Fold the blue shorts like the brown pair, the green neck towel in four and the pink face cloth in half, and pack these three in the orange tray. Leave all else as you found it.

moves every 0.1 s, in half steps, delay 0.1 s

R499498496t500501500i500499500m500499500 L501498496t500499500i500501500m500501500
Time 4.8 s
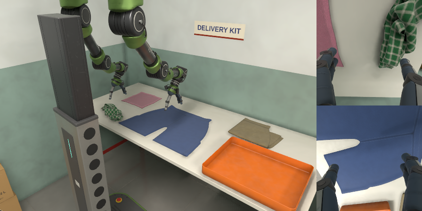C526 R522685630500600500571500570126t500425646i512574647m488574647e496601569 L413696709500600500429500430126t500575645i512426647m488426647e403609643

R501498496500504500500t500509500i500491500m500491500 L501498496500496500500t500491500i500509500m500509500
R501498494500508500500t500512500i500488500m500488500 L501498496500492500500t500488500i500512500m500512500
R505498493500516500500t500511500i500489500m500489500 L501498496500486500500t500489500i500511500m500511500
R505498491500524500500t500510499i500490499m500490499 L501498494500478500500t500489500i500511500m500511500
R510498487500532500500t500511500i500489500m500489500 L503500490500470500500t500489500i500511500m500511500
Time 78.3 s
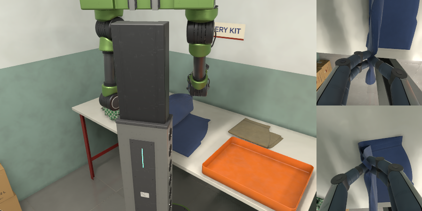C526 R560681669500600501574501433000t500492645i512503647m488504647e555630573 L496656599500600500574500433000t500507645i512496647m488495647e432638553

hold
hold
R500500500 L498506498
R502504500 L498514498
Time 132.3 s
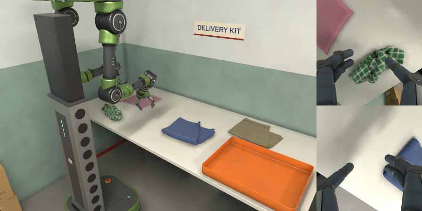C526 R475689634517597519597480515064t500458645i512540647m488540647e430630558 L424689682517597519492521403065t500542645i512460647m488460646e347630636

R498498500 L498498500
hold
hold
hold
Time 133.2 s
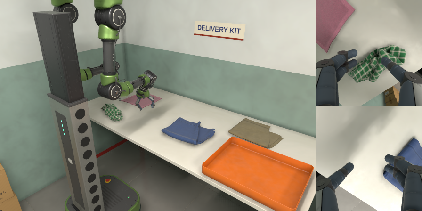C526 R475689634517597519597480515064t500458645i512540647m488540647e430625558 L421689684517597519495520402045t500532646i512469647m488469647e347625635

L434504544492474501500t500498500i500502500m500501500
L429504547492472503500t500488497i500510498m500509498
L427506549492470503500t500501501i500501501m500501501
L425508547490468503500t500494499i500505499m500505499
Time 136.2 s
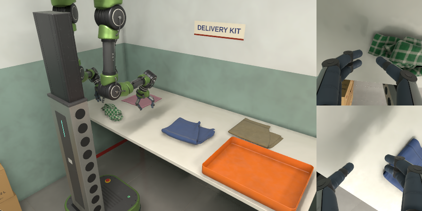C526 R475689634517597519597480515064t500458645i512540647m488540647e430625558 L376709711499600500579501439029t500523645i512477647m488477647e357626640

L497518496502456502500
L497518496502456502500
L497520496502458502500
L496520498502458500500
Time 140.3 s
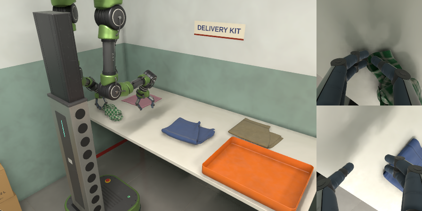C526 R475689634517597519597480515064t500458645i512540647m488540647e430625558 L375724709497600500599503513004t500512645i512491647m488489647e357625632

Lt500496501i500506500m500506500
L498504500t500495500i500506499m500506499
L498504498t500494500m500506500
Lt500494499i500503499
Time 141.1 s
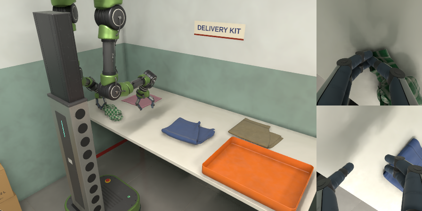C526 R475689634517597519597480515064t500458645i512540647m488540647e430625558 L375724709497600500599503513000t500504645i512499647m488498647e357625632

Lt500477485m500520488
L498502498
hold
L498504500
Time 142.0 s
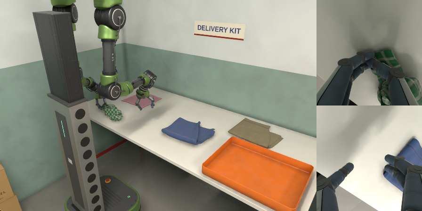C526 R475689634517597519597480515064t500458645i512540647m488540647e430625558 L375724709497600500599503513000t500500643i512502645m488501645e357625632

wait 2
L498498500
L498494498
L498488500
L498480500
L498474500
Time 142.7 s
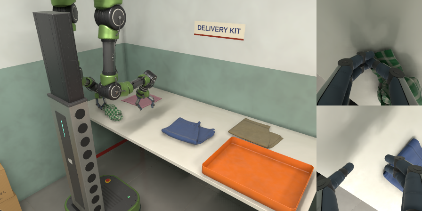C526 R475689634517597519597480515064t500458645i512540647m488540647e430625558 L375724709497600500599503513000t500500643i512502646m488501645e357625632

L498470500
L498468500
L498468500
L498470500
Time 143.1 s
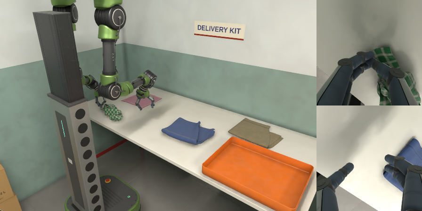C526 R475688634517597519597480515064t500458645i512540647m488540647e430625558 L375719710497600500599503513000t500500643i512502646m488501645e357625630

L498474500
L498478502t500505502i500494501m500495501
L498484500
Lt500504502
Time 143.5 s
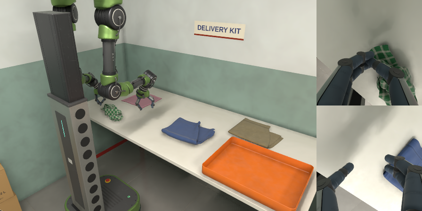C526 R475689634517597519597480515064t500458645i512540647m488540647e430625558 L375715710497600500599503513000t500501643i512501646m488499646e357625628

Lt500494497i500505497m500506497
Lt500495497i500504497m500506497
Lt500501500i500501499m500502499
Lt500503501i500499500m500499500
Lt500502501m500499500
L500500498500504500500t500505501i500496501m500497500
L500498498500508500500t500517503i500484503m500485502
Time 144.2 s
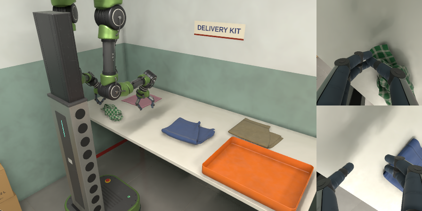C526 R475688634517597519597480515064t500458645i512540647m488540647e430625558 L375713710497600500599503513000t500502643i512497646m488496646e357625628

L500498500500514500500t500529503i500474502m500475502
L502498500500522500500t500528501i500472500m500472500
L504498502500530498500t500520499i500480499m500480499
L506498501500538498500t500510499
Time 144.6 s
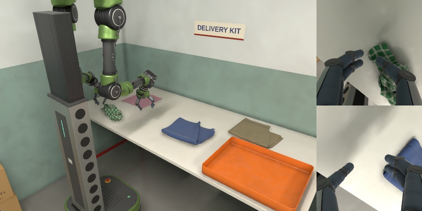C526 R475688634517597519597480515064t500458645i512540647m488540647e430625558 L375713710497600500600503506034t500527646i512476648m488476648e357625629

L504498501498542498500t500504500
L504498501498544498500m500499500
L506498501498544500500t500499500
L506498501500544500500i500501500m500501500
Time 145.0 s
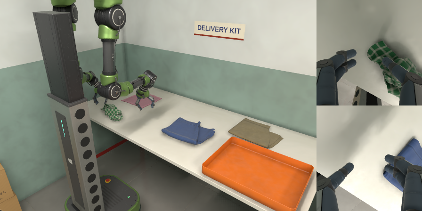C526 R475689634517597519597480515064t500458645i512540647m488540647e430625558 L376713711498600500598502483054t500537645i512465647m488465647e357626633

L506496501500544498500
L506496501500544498500
L506498501498544498500
L506498503498544498500
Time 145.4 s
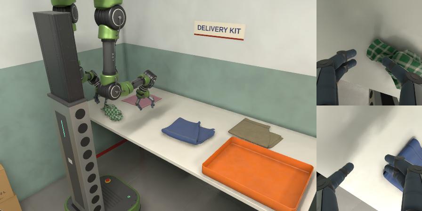C526 R475689634517597519597480515064t500458645i512540647m488540647e430625558 L377713711499600501591502458053t500535645i512466647m488466647e357626638

L504498502498540500500
L504498501498536500500
L504496501500530500500
L504498499500524498500
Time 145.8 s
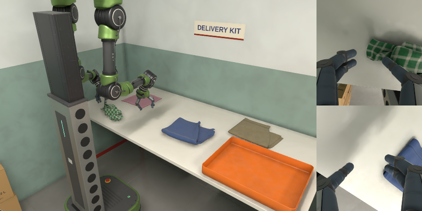C526 R475689634517597519597480515064t500458645i512540647m488540647e430625558 L378713712499600500578501437052t500535645i512466647m488466647e357626642

L502498498500516498500
hold
hold
hold
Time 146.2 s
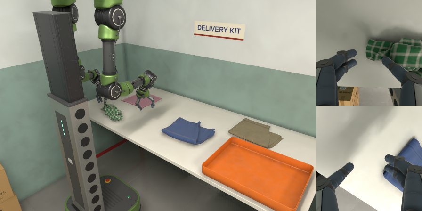C526 R475689634517597519597480515064t500458645i512540647m488540647e430625558 L379713712500600500570500429052t500535645i512466647m488466647e358626644

L500502498t500497500i500503500m500503500
L500508498500502502500t500494499i500505499m500505499
L502516498502502502500t500497500i500503500m500503500
L502522498t500493499i500506499m500506499
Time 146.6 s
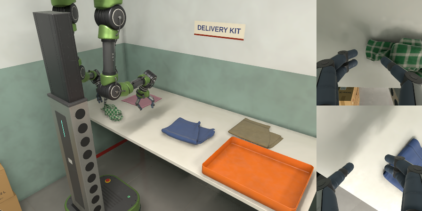C526 R475689634517597519597480515064t500458645i512540647m488540647e430625558 L379713712500600500570500428046t500532645i512469647m488469646e358626644

L504528497504502502500t500501500i500499500m500499500
L504532497504504502500i500499500m500499500
L506532497t500503501
L506528497502504502500
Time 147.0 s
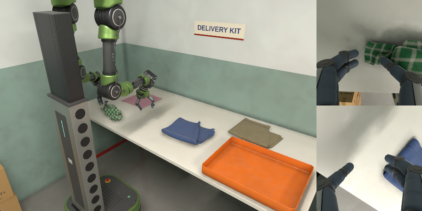C526 R475689634517597519597480515064t500458645i512540647m488540647e430625558 L380718712498600502568503427044t500531645i512470646m488470646e358626646

L504520499
L502516498502502500500
hold
hold
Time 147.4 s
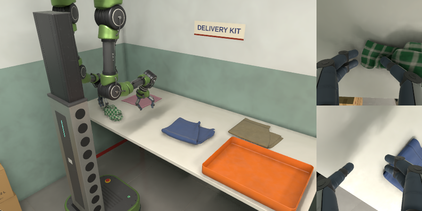C526 R475689634517597519597480515064t500458645i512540647m488540647e430625558 L381722712497600502567504426046t500532646i512469647m488470646e358626647

hold
hold
hold
L500502498
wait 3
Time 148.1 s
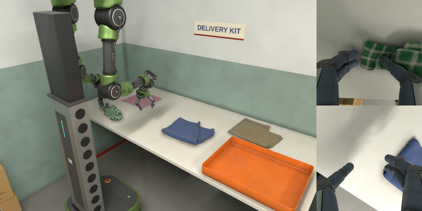C526 R475689634517597519597480515064t500458645i512540647m488540647e430625558 L381723711498600503567503426045t500532646i512469647m488470646e358626648

L498502498
hold
hold
hold
L498502500
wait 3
Lt500495500i500505500m500504500
hold
Lt500495500i500505500m500504500
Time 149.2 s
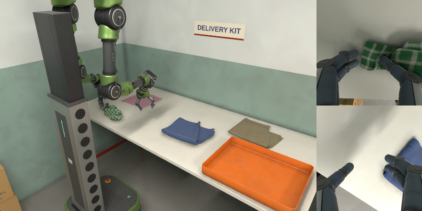C526 R475689634517597519597480515064t500458645i512540647m488540647e430625558 L381723712498600502567503426042t500531646i512471647m488471646e358626648

Lt500495500i500505500m500504500
L498502498t500495500i500505500m500504500
Lt500495500i500505500m500504500
Lt500495500i500505500m500504500
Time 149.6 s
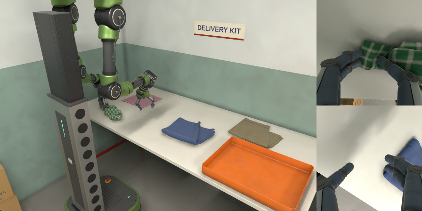C526 R475689634517597519597480515064t500458645i512540647m488540647e430625558 L381723712498600502567503426032t500526645i512477647m488476646e358626648

Lt500495500i500505500m500504500
Lt500495500i500505500m500504500
Lt500495500i500505500m500504500
Lt500495500i500505500m500504500
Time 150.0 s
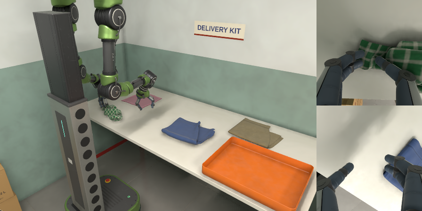C526 R475689634517597519597480515064t500458645i512540647m488540647e430625558 L381723711498600503567503426022t500520645i512483647m488480646e358626648

Lt500495500i500505500m500504500
L498504500t500495500i500505500m500504500
Lt500495500i500505500m500504500
Lt500495500i500505500m500504500
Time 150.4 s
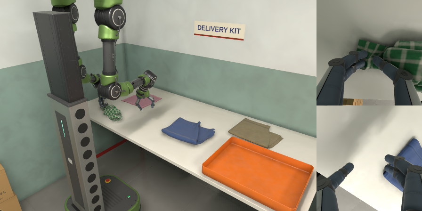C526 R475689634517597519597480515064t500458645i512540647m488540647e430625558 L381723712498600503567503426011t500515645i512488647m488485646e358626648

L498502498t500495500i500505500m500504500
Lt500495500i500506500m500504500
Lt500495500i500506500m500504500
L498504498t500495500i500506499m500505500
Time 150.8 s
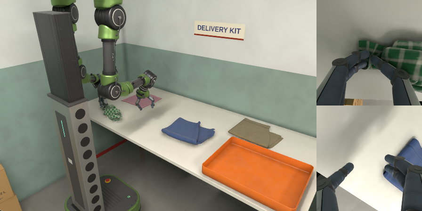C526 R475689634517597519597480515064t500458645i512540647m488540647e430625558 L381723712498600503567503426003t500511646i512493647m488489646e358626648

Lt500500499i500507499m500505500
L498504498t500500499m500505500
Lm500506500
Lm500506500
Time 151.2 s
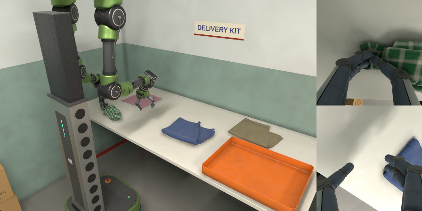C526 R475689634517597519597480515064t500458645i512540647m488540647e430625558 L381723712498600503567504426000t500512646i512498647m488493647e358626648

Lm500506500
Lt500491496i500506497m500506497
L499502496t500481491i500514493m500513492
Lt500473485i500521488m500520488
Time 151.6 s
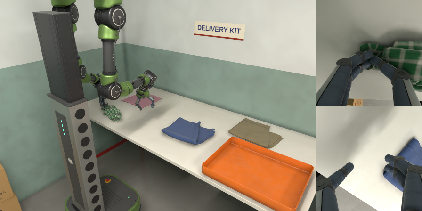C526 R475689634517597519597480515064t500458645i512540647m488540647e430625558 L381723712498600503567504426000t500512645i512499646m488497647e358626648

L498502498t500474485i500521488
hold
L498504498
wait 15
L498494498
L498486498
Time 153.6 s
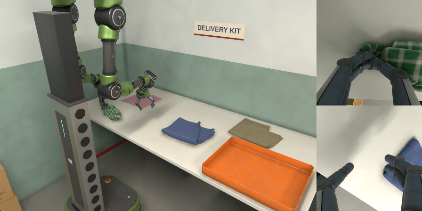C526 R475689634517597519597480515064t500458645i512540647m488540647e430625558 L381723712498600503567504426000t500509644i512499646m488498646e358626648

L500474500
L502462502
L504450502
L504440502
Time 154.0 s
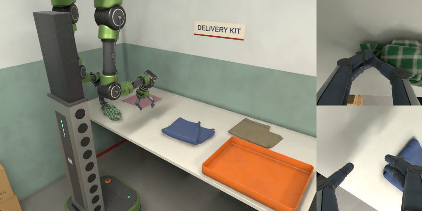C526 R475689634517597519597480515064t500458645i512540647m488540647e430625558 L381718712498600503567504426000t500507643i512500646m488500645e358626646

L504436501502504496500
L506434501505510493500
L508436497507514491500
L511438495507516489500t500478487
